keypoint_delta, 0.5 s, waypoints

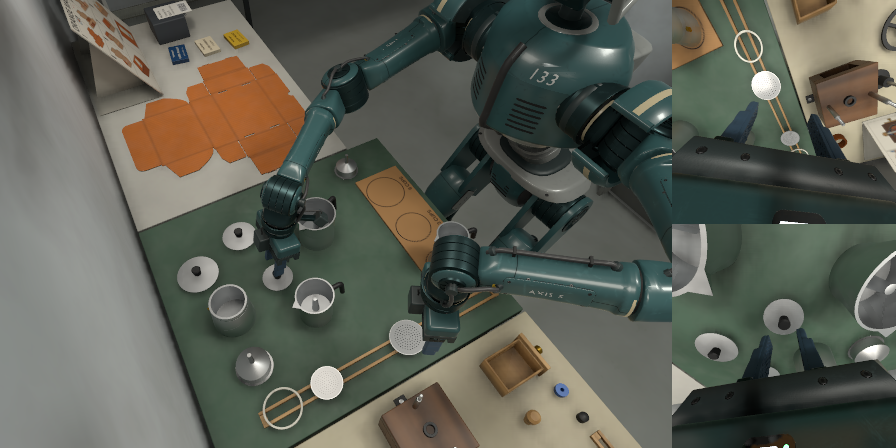R -131 825 480, -17 98 -9, 48 0 -88, 35. L 156 713 291, 0 100 0, -8 0 -100, 70. Base. Camera 1674, 0 82 58, 100 0 0

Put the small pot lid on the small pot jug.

R504537501500500498500500499 L500500500 B500500500
